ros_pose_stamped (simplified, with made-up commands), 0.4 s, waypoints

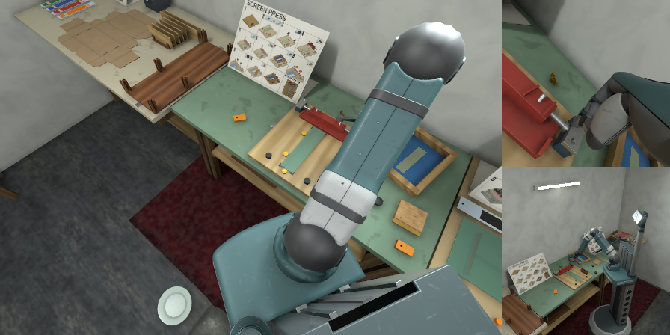R 420 -455 47, 9 -13 -99, 59 -79 16, 0, tips 21 42 81, 21 28 114, 6 44 74. Base. Camera 7 159 765, 47 -18 -87, -35 -94 1
pose: {position: {x: 0.4201, y: -0.4551, z: 0.0470}, orientation: {x: 0.947, y: 0.311, z: 0.022, w: 0.077}}
gripper: {position: 0.0000}
thumb: {thumb_x: 0.0212, thumb_y: 0.0416, thumb_z: 0.0807}
index: {index_x: 0.0212, index_y: 0.0276, index_z: 0.1139}
middle: {middle_x: 0.0060, middle_y: 0.0438, middle_z: 0.0743}
base: {forward: 0.0000, left: 0.0000, turn_left: 0.000}

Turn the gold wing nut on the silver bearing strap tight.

pose: {position: {x: 0.4072, y: -0.4719, z: 0.0486}, orientation: {x: 0.951, y: 0.298, z: 0.024, w: 0.083}}
thumb: {thumb_x: 0.0207, thumb_y: 0.0431, thumb_z: 0.0808}
index: {index_x: 0.0150, index_y: 0.0477, index_z: 0.1238}
middle: {middle_x: 0.0060, middle_y: 0.0431, middle_z: 0.0747}
base: {forward: -0.0008, left: 0.0000, turn_left: -0.011}
